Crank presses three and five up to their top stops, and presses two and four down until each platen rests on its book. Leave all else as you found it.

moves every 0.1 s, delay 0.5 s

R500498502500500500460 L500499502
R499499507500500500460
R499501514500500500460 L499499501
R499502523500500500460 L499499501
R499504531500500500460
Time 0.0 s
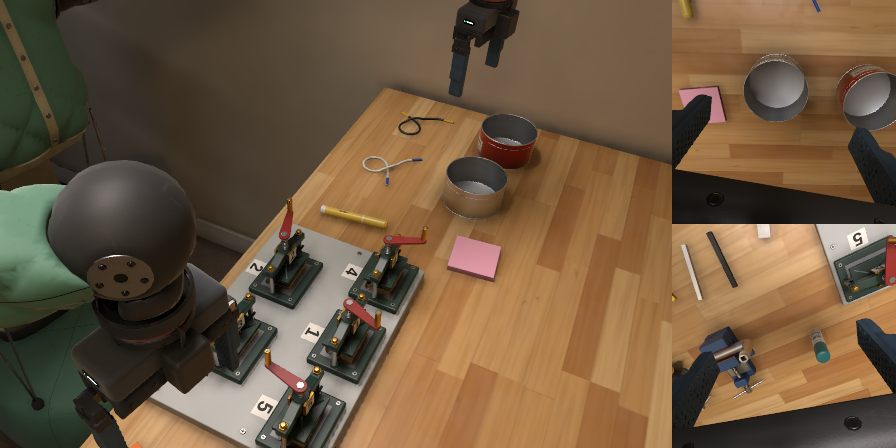C543 R467617319500600500562500578110e342580309 L559622471500600500562500578110e445515446

R499506537500500500460
R498507543500500500468
R498507545
R498507547
R498507546e518503505
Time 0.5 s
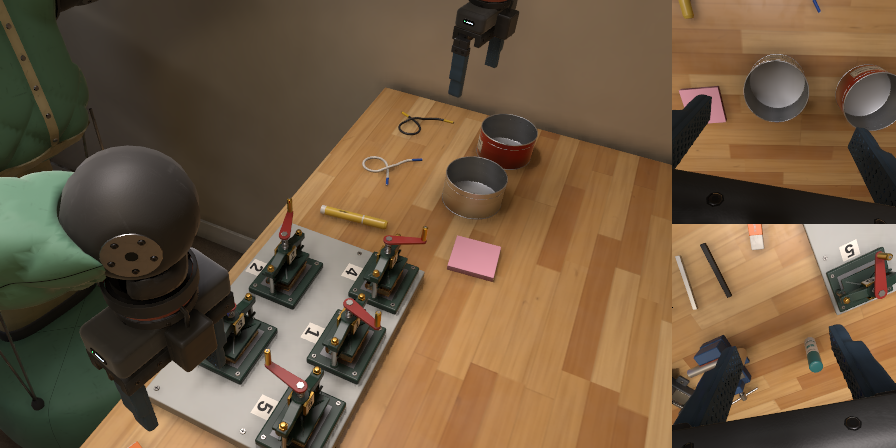C543 R467618325500600500562500578070e343581309 L559622471500600500562500578110e445515446

R498507545e517502505
R498507544e517503505
R499506540
R499505533
R499504529
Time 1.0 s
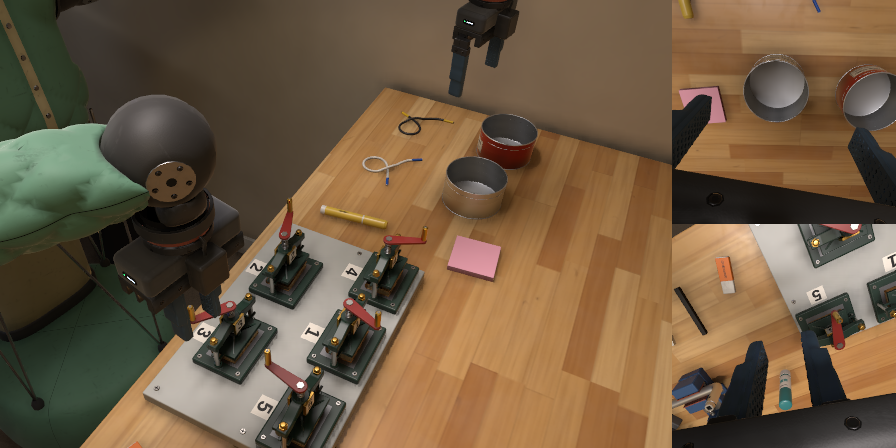C543 R466623350500600500562500578028e347582310 L559622471500600500562500578110e445515446

R499503523
R499501516
R499500510
hold
hold
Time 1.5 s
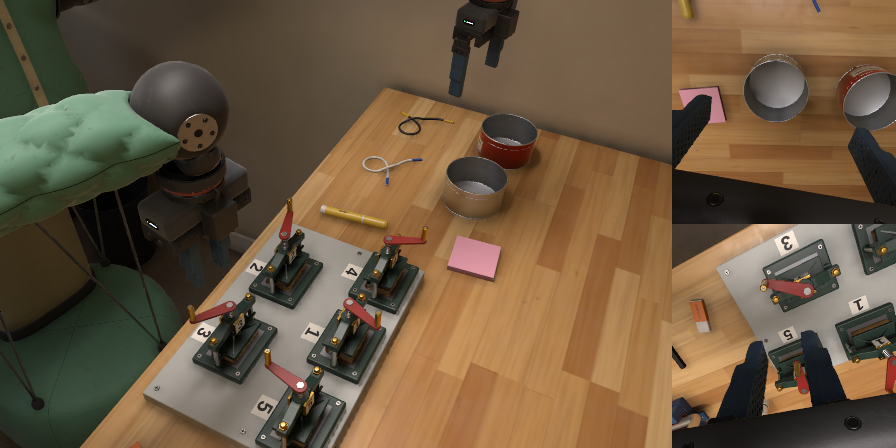C543 R466628370500600500562500578028e353582312 L559622471500600500562500578110e445515446

hold
hold
R500498502
R500497503
hold
hold
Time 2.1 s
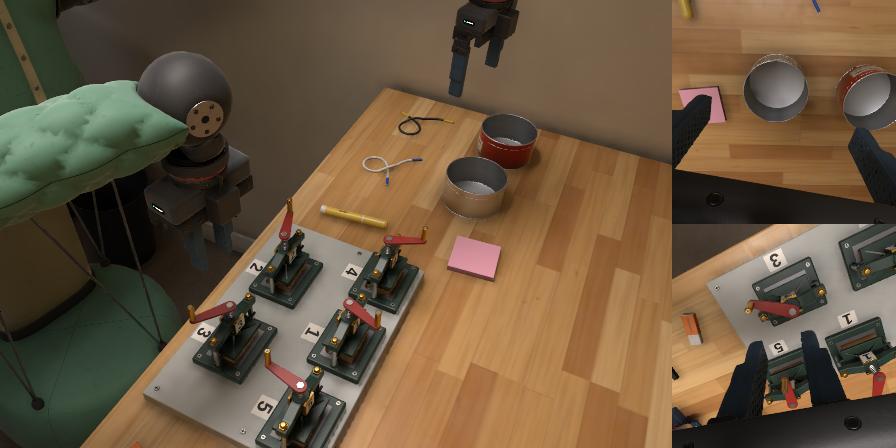C543 R465629376500600500562500578028e357583313 L559622471500600500562500578110e445515446

R498500501
R495505498
R491511495
R486518493
R483524491
R485527492
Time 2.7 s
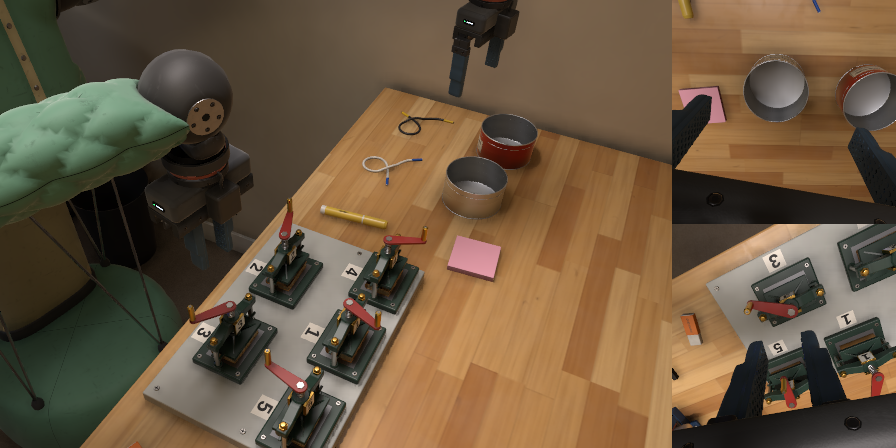C543 R465628376500600500562500578028e357583314 L559622471500600500562500578110e445515446

R489528494e491514496
R494524498e497514498
R498519500e502513500
R500515502
R500509502
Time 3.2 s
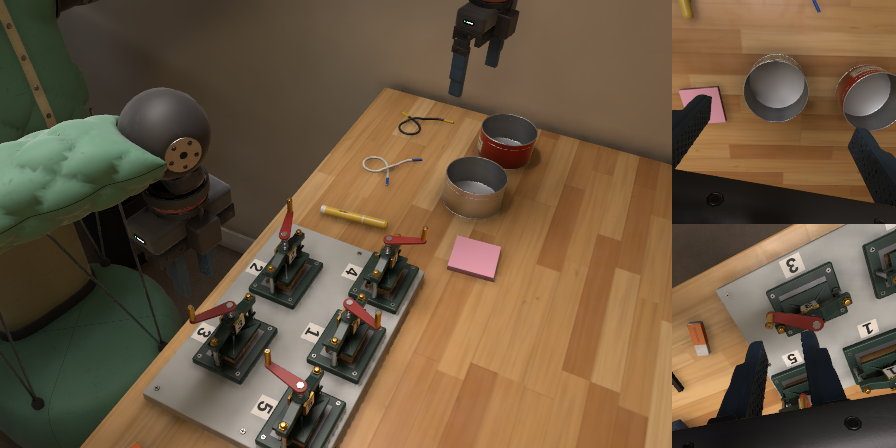C543 R459638372500600500562500578028e351587311 L559622471500600500562500578110e445515446

R500503501
hold
hold
hold
R500498502500500500472
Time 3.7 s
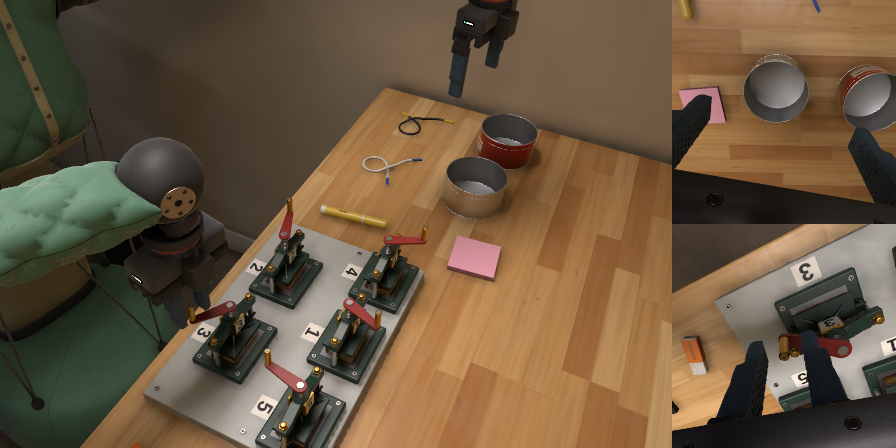C543 R457650371500600500562500578028e347593309 L559622471500600500562500578110e445516446

hold
hold
hold
hold
hold
R501499498
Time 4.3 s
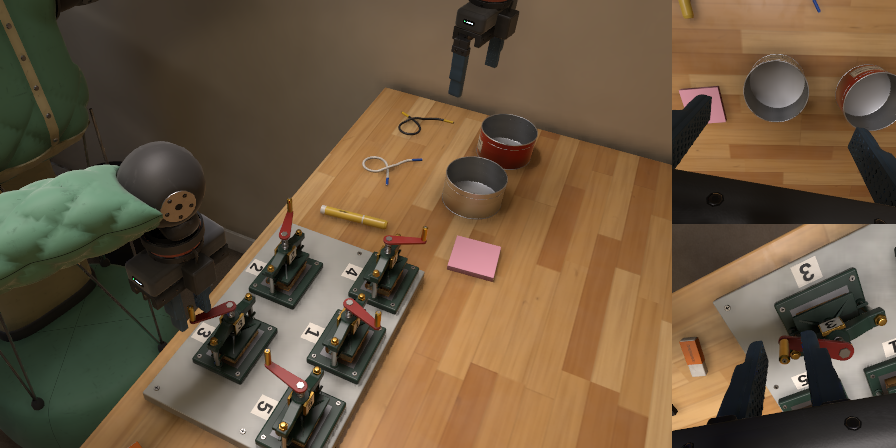C543 R457651371500600500562500578025e347594309 L559622471500600500562500578110e445515446

R505498494
R511498490
R518498487
R527498489
R537498495
R539498508
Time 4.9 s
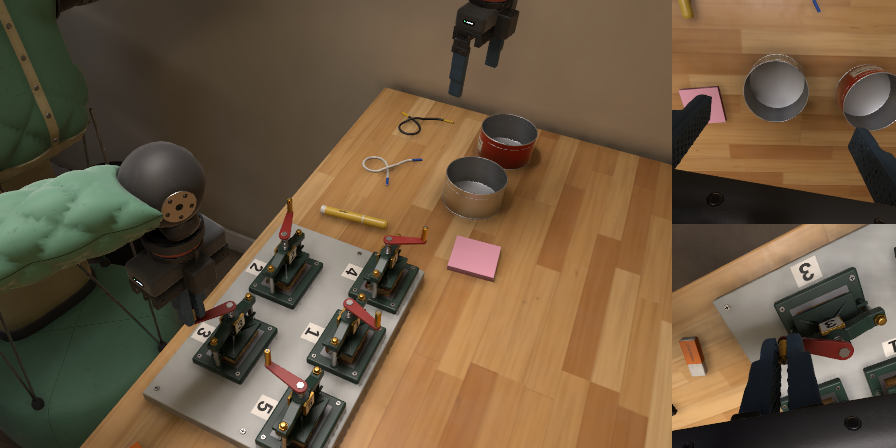C543 R457651371500600500562500578007e347594309 L559622471500600500562500578110e445515446

R535498522 L500499502
R524498533e536499516
R512498540e529498514
R497498542e519504509
R482498539e507505503 L499498501
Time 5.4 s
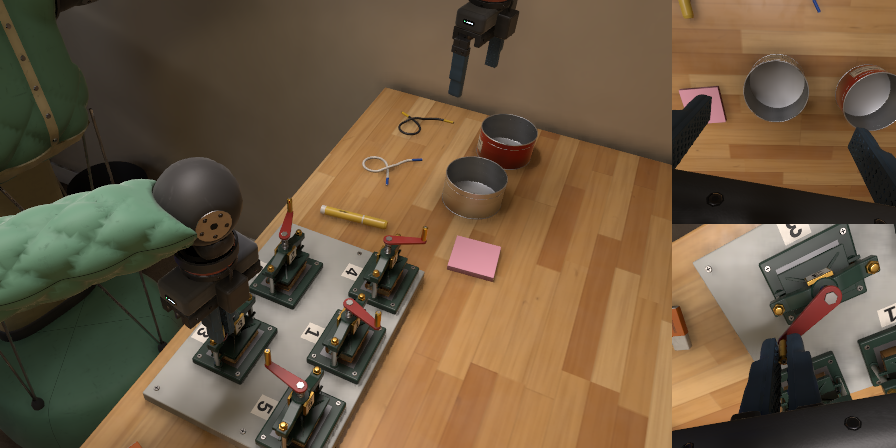C543 R469651365500600500562500578007e355594312 L559622471500600501562499578110e445516446

R470498529
R461498517
R458498502
R460498487
R469498474500500500500
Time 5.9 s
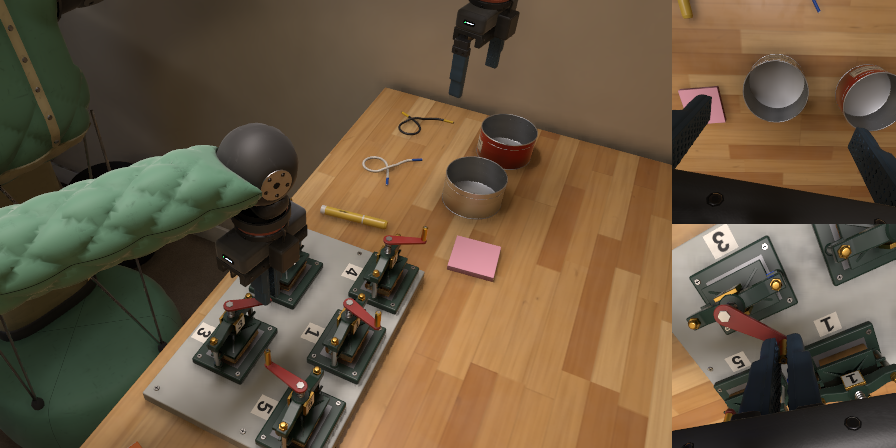C543 R480651379499600500563500578007e370593319 L559622471500600500562500578110e445515446

R480498464
R495498460e478500493
R511498460
R525498468 L501500502
R537498478 L501500503
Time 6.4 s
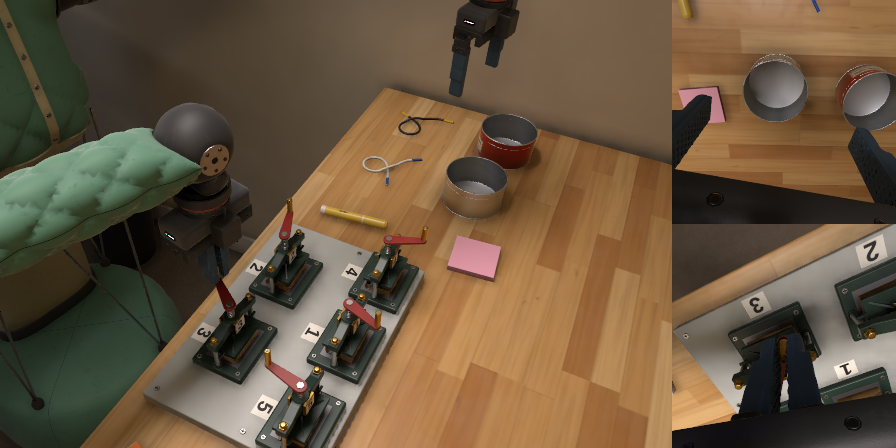C543 R461650387500600500562500578007e359594313 L559622471500600500562500578110e445515446

R540498494
R541498509
R534498523
R525498534
R511498540e528500513 L499498501
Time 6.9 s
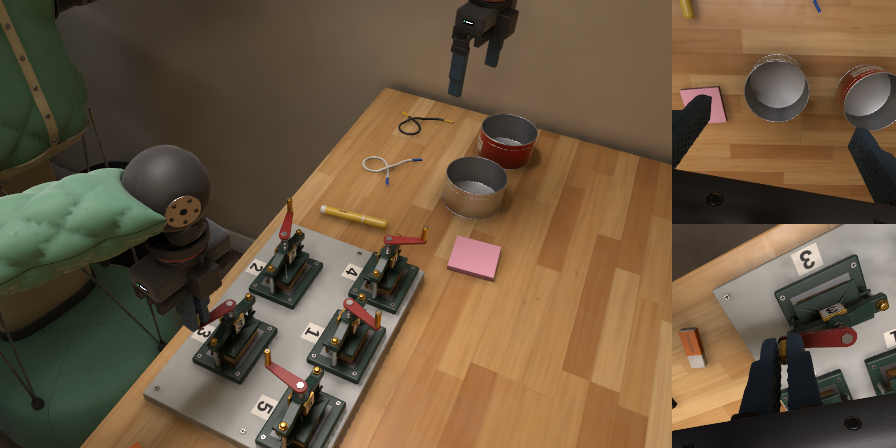C543 R459650368500600500562500578007e349593310 L559622470500600500562499578110e445516446

R497498543
R481498538
R469498529
R461498516 L499498500
R458498501
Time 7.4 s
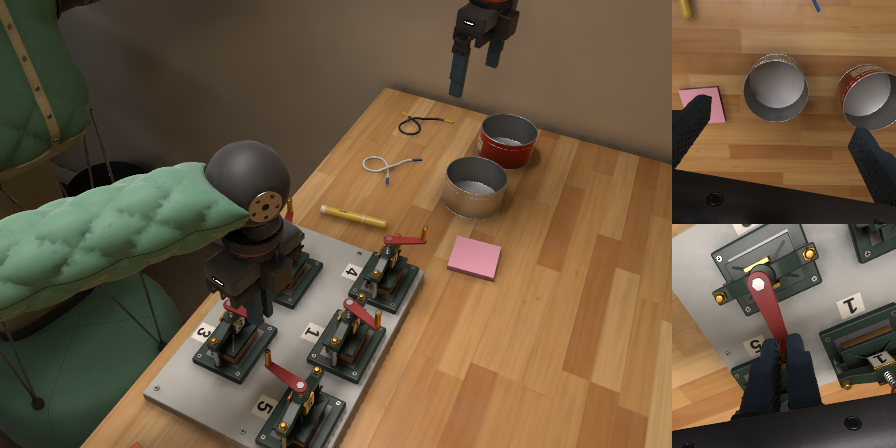C543 R480650372499600500563500578007e367594317 L559622471500600500562500578110e444516446

R461498486
R468497473 L499499501
R481497464e468500489
R496497459
R512497462
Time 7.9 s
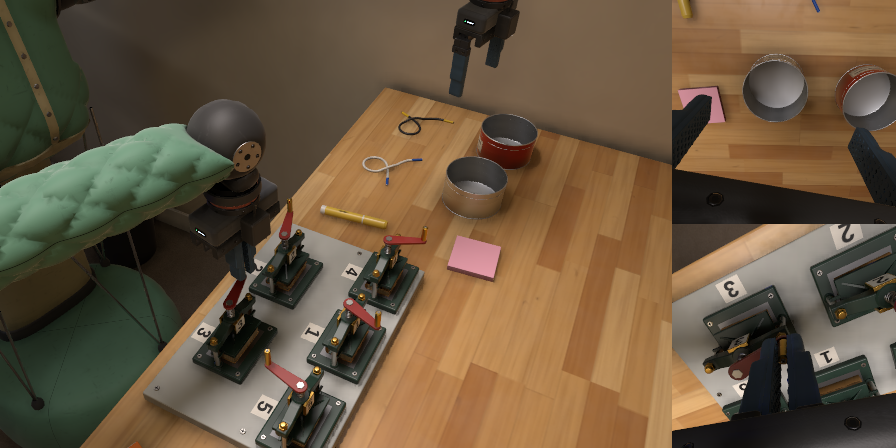C543 R471650389500600500562500578007e366593317 L559622471500600500562500578110e445515446

R526497467 L501499502
R536497481
R541497495
R540497510
R534497524
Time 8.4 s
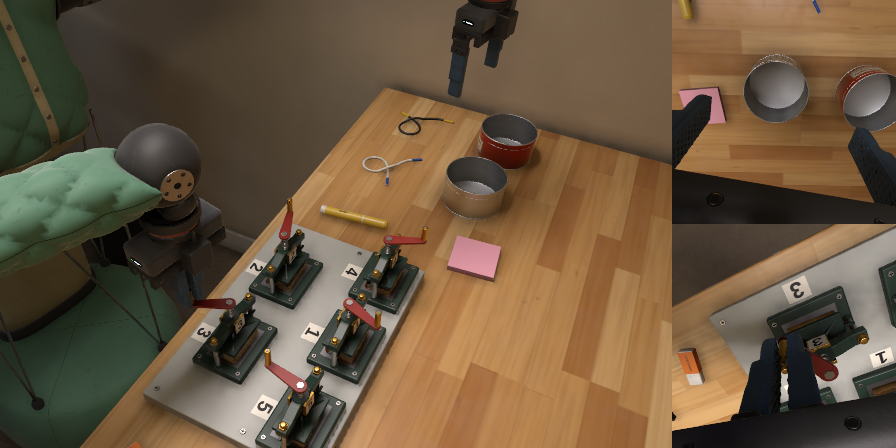C543 R456650375500600500562500578007e348593310 L559622471500600500562500578110e445516446

R524497534e536499516
R511497541 L499498501
R495497542
R481497538
R469497528
